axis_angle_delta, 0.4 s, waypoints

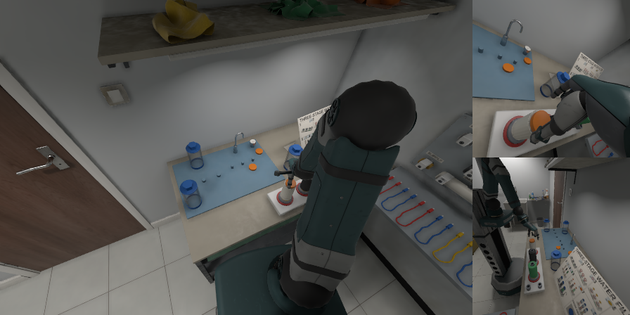R 450 -164 207, 0 -2 -100, 92 -40 1, 57, tips 15 -4 125, 15 93 126, 7 43 74. Base. Head -10 49. Camera 16 159 893, 65 -11 -75, -17 -98 0

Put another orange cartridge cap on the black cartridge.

position: 8.5 3.7 -1.5; rotation: -0.32 0.08 0.94 16.5; gripper: 4.2; thumb: 0.0 1.1 0.0; index: 0.0 -0.9 -0.1; middle: 0.0 0.0 0.0
base: 0.0 0.0 0.0
